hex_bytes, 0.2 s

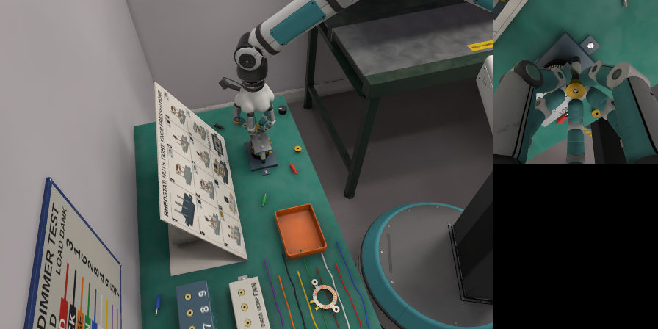R -30 789 767, 0 100 0, 100 0 8, 25, tips 0 -21 147, 19 -6 146, 12 16 146, -12 16 147, -19 -6 147. Camera 884, -6 78 62, 100 7 0

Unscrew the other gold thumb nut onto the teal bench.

8077FE8027FD7FD87FD8A800800800800800800800800800800800800800800800
